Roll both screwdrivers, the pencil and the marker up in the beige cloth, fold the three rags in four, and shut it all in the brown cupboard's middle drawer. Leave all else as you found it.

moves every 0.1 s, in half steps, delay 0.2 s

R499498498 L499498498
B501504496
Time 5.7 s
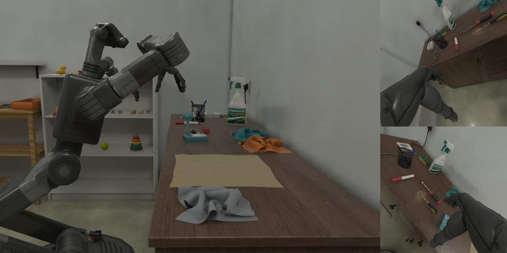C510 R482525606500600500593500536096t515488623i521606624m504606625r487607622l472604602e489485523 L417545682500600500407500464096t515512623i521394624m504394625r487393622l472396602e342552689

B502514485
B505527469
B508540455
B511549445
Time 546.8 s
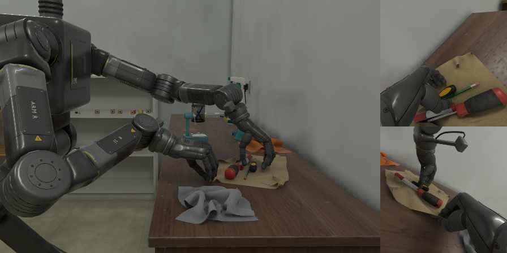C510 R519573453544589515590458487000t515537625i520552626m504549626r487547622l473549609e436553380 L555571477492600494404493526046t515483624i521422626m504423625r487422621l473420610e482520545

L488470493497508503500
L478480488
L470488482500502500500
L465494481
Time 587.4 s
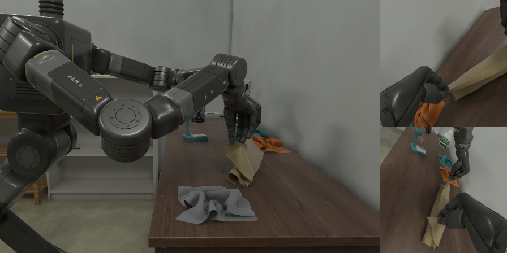C510 R535551465501600500544500590000t514538626i521551626m505554628r487547622l472549609e473532394 L556554516501600500406501533000t515461625i521449626m504450626r488453621l472451609e474513577

R477518507 L481516506
R478518504 L481516506
R478520504 L481516506
R481520506 L481518506
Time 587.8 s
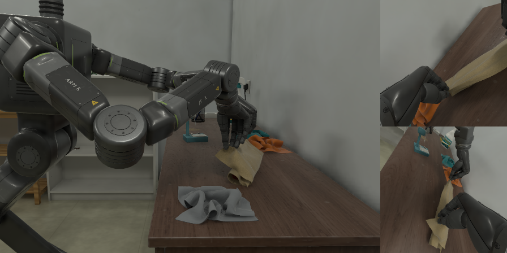C510 R531555466500600500544500590000t514538626i521551626m505554628r487547622l472549609e470535393 L552558517501600500406501533000t515461625i521449626m504450626r488453621l472451609e472514580

R481520506 L483518505
R483522505 L485518504
R485522504 L485518504
R485524504 L485518504
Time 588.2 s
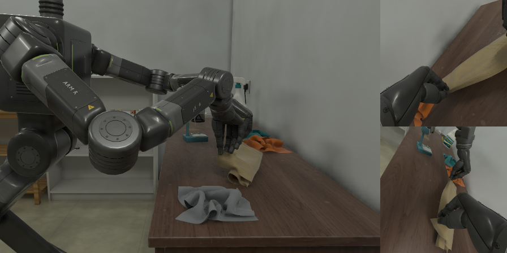C510 R528560467500600500544500590000t514538626i521551626m505554628r487547622l472549609e468537392 L549562518501600500406501533000t515461625i521449626m504450626r488453621l472451609e470516582

R485522504 L485518504
R485524504 L485520504
R484524502 L487522504
R486524502 L488522503
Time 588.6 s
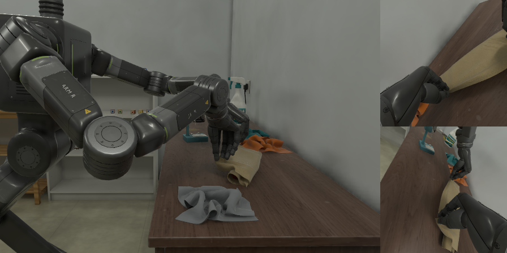C510 R525565468500600500544500590000t514538626i521551626m505554628r487547622l472549609e466540392 L546566519501600500406501533000t515461625i521449626m504450626r488453621l472451609e468518583

R488522503 L490520503
R490520503 L490518503
R492514502 L492512502
R494508500 L496506501
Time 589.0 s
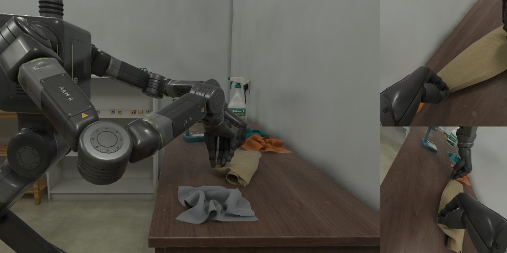C510 R523569469500600500544500590000t514538626i521551626m505554628r487547622l472549609e463542392 L545570519501600500406501533000t515461625i521449626m504450626r488453621l472451609e466521584

hold
R498500499
hold
hold
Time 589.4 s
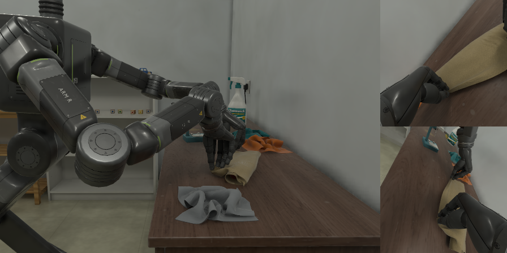C510 R523571469500600500544500590000t514538626i521551626m505554628r487547622l472549609e463542391 L545571519501600500406501533000t515461625i521449626m504450626r488453621l472451609e466521584

hold
hold
L499498498
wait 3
R498502499 L498502501
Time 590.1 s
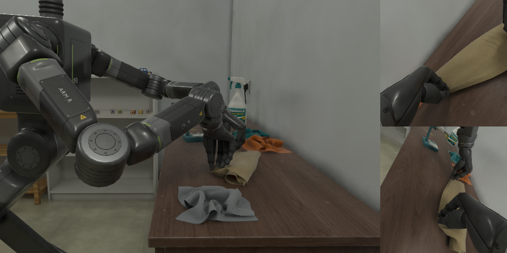C510 R523571469500600500544500590000t514538626i521551626m505554628r487547622l472549609e463542391 L545571519501600500406501533000t515461625i521449626m504450626r488453621l472451609e466521584

R498508499 L496508501
R496512499 L494512502
R496512499 L494510502
L496506501
hold
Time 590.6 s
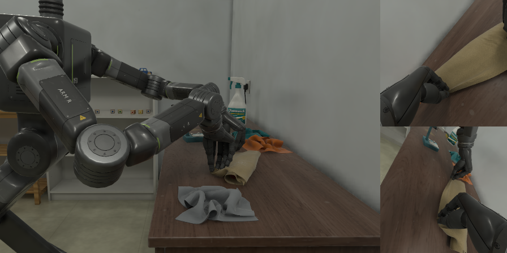C510 R522573469500600500544500590000t514538626i521551626m505554628r487547622l472549609e462543391 L544574519501600500406501533000t515461625i521449626m504450626r488453621l472451609e466522584

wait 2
Rt502525491i499492496m500491495r500502500l500501501 Lt502479491i499512495m500505497r499498501l500498500
Rt501511496i499502500m499500497r500508500l499507501 L498496501t501492496i500501499m500496499r499491501l499492501
Rt501495498i499510500m499509498r500516500l500516501 Lt501507499i500488501m500488500r500485501l499485501
Rt501489498i500514500m500511498r500517500l499517500 Lt500512500i500485501m501488500r500483500l500485500
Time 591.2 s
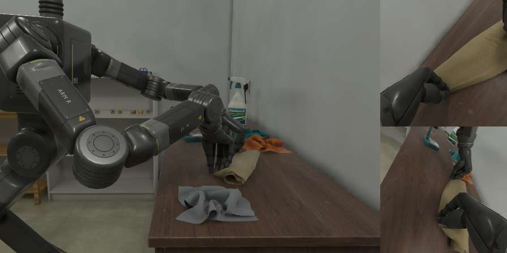C510 R522573469500600500544500590000t514538626i521552626m504555627r487549622l472551610e462543391 L544574519501600500406501533000t515461625i521448626m503450625r487450622l472449609e466522584

Rt501487499i500510498m500511499r501514500l501512500 Lt501515500i500482500m500486500
Ri500509499m500506500l501506499 Lt500508500i500493499m500492500l501494499
Rt500497500i500504500m500502500r500502500 Lm500496500l501496500
Ri500502500 Li500502499l501497500
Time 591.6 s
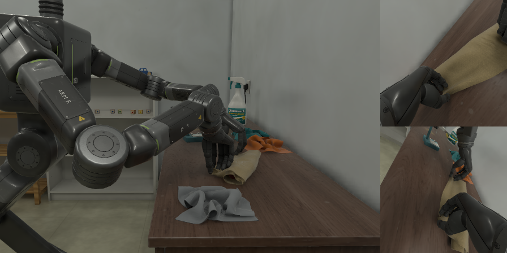C510 R522573468500600500544500590024t515527624i521565625m504567625r488567622l472568610e462543391 L544574519501600500406501533025t515473624i521431626m504434625r487434622l472434609e466522584

Rm500499500
R498498499 Li500501500
R496498499 L496498501
R495498497
L496496501
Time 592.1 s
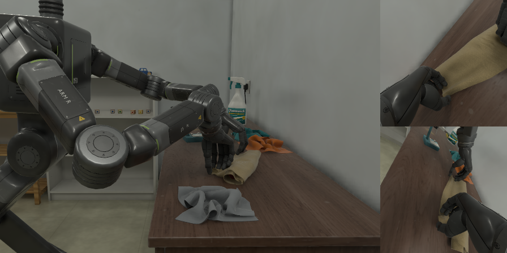C510 R522573468500600500544500590025t515527624i521567625m504566625r487567622l473569609e462543391 L544574519501600500406501533025t515473624i521434625m504433625r487433622l473431609e465522584

hold
hold
hold
R496494499t500497500i500503500m500503500r500504500l500503500 L496494499t500503500i500496500m500497500r500496500l500497500
R496488499t500491500i500509500m500509500r500509500l500509500 L496488499t500509500i500491500m500491500r500491500l500491500
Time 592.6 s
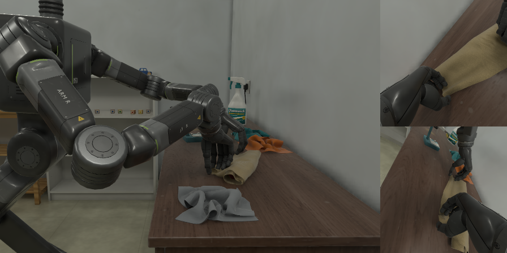C510 R522573468500600500544500590025t515527624i521567625m504566625r487567622l473569609e461543391 L544574520501600500406501533025t515473624i521434625m504433625r487433622l473431609e465522585

R495476497500502500500t500486500i500514500m500514500r500514500l500513500 L496478501t500514500i500486500m500486500r500486500l500488500
R497468497501506502500t500483500i500517500m500517500r500516500l500517500 L496470501501500502500t500517500i500483500m500483500r500484500l500483500
R499464496501512502500t500487500m500513500r500513500l501510500 L496466499499500502500t500516500i500484500m500484500r500486500l500487499
R501464496501520502500i500507500 L496466495i500490500m500490500r500490499
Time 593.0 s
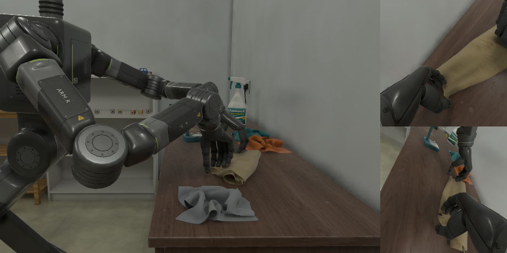C510 R521570468500600500546500589051t515514624i521580625m504580625r487581622l472583610e462542390 L543570520500600500406500533051t515486624i521420626m504420625r487420622l472417610e465521585

R507470494502528501500l500502499 L502470493496500501500l500496499
R510474493503536503500 L508474491496500501500
R512480492503538503500l499502500 L510480491496500501500
R512480492503540503500l500500501 L509480489494500502500e512488492
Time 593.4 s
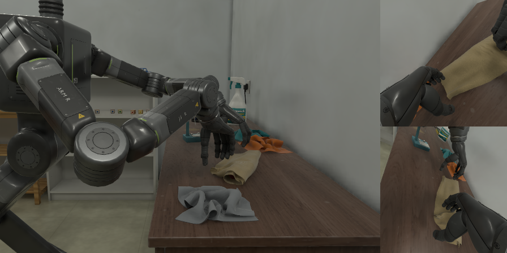C510 R523564467498600502563500578066t515506624i521587625m504587625r487588622l473589609e462542390 L544565518499600498406500533072t515497624i521410626m504410625r487410621l473409609e467519585

R512482492505540503500l500500501 L509480489
R512482492505540503500 L509480489496500501500
R512482492503540503500 L509482489496500501500
R514482492503540503500 L509480489494500502500
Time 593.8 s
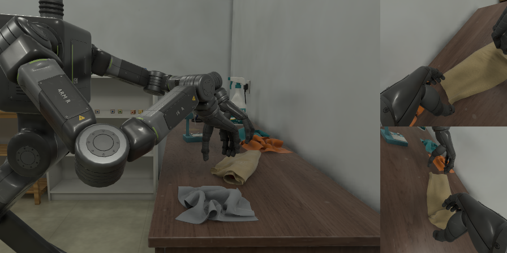C510 R525561466497600505579499561066t515506624i521587625m504587625r487588622l473589609e462543392 L546562516498600495406500533072t515497624i521410626m504410625r487410621l472409609e469517584

R514482492502540501500 L509482489494500502500
R513484494502538501500 L509486489494500502500
R513488494502540501500 L509490487
R513494496504540501500 L508492485496500501500
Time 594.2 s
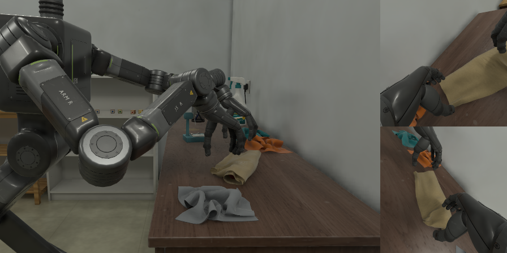C510 R528558464497600508593500537066t515506624i521587625m504587625r487588622l473588610e464544395 L548559514497600491406500533072t515497624i521410626m504410625r487410621l472409609e470516582

R513496494504540499500 L510494483496500501500
R513498494504538499500 L510494483494500502500
R515496496504540499500e509502523 L510494483
R515498496502540501500 L508496483496500501500
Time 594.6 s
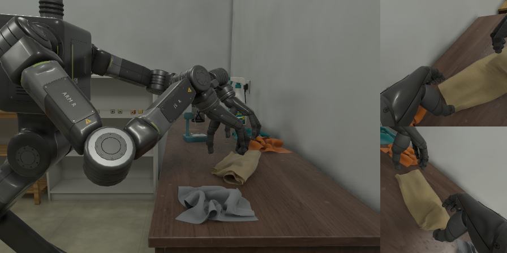C510 R531557463499599511599499512066t515506624i521587625m504587625r487588622l473588610e464545399 L550558511496599489406500533072t515497624i521410626m504410625r487410621l472409609e472516579

R513496496502540501500 L508496483496500501500
R513498496502538499500 L508496485494500502500
R512496497504536499500 L508494485
R510496497504532499500 L506496486496500501500
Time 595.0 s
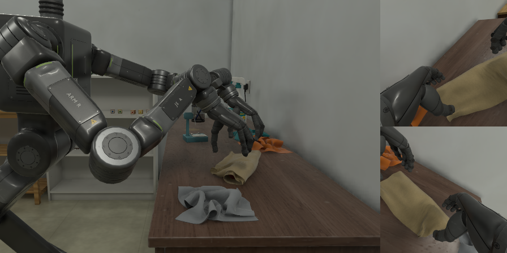C510 R535557463503599514598500482066t515506624i521587625m504587625r487588622l473588610e466546404 L552557508494599485406500533072t515497624i521410626m504410625r487410621l472409609e474516576

R507496496502524499500 L504496491
R504498499500514500500 L503498495498500501500
R502498499500506500500
L499496498
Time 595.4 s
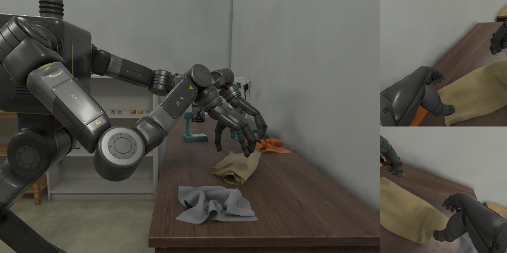C510 R537557462505599515595500468066t515506624i521587625m504587625r487588622l473588610e467546408 L553557506494598484406500533072t515497624i521410626m504410625r487410621l472409609e475516574

hold
hold
R498500499t500499500i500501500m500501500r500501500l500503499 L498500499t500499500i500501500m500501500l500499500
R499502498 L499504496
R501508498 L501510496
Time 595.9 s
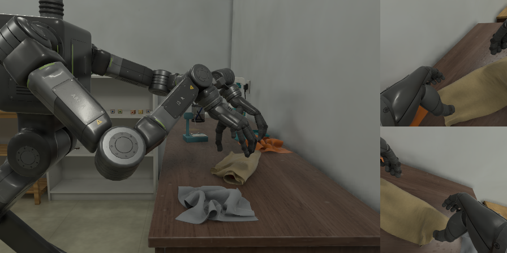C510 R537557462505599515595500467066t515506624i521587625m504588625r487588622l473588609e467546408 L554557506494598484406500533072t515497624i521410626m504410625r487410621l472409609e475516574

R503512497 L504514493
R503516495 L507518494
R505516495 L506520492
R505518495 L506522492
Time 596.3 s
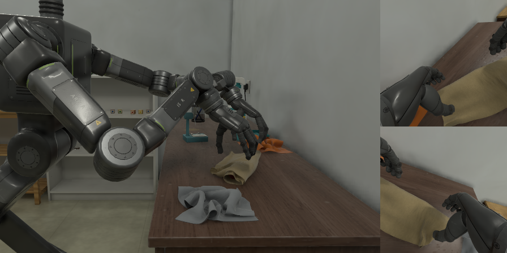C510 R537560462505599515595500468068t515505624i521588625m504588625r487589622l473590609e466547408 L555560505494598483406500533070t515496624i521411626m504411625r487410621l472408608e475518572

R505518496 L505522490
R503520497 L505522490
R503520497 L504522493499498498500
R501522498 L503524495
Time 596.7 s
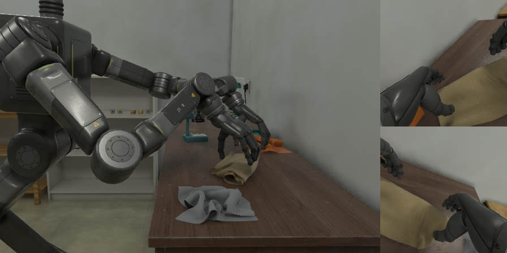C510 R539564461505599515595500467068t515505624i521588625m504588625r487589622l473590609e465548407 L556565503494598484406499533070t515496624i521411626m504411625r487410621l472408608e476519570

R499522498 L501524498
R499524498 L499524498
R500524500 L499522498
R498522501 L498520501
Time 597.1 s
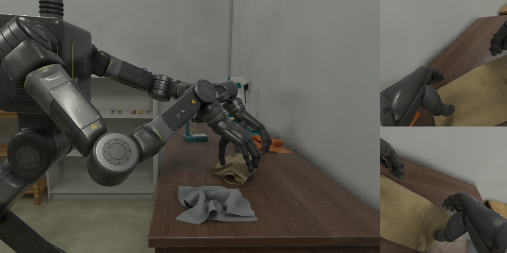C510 R539568461505599515595500468068t515505624i521588625m504588625r487589622l473590609e463550407 L557570502494598483405500533070t515496624i521411626m504411625r487410621l472408608e475522568

R498520501 L498518501
R498514501 L498512501
R498508501 L498506499
hold
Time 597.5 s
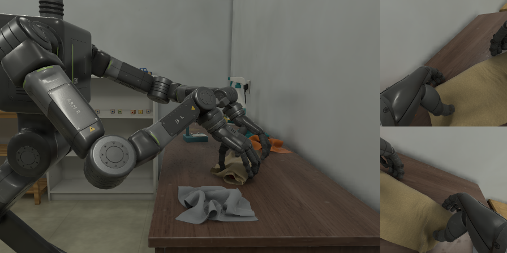C510 R539573461505599515595500467068t515505624i521588625m504588625r487589622l473590609e462551407 L557574502494598483405500532070t515496624i521411626m504411625r487410621l472408608e475524567

L498500499
R498498499
hold
hold
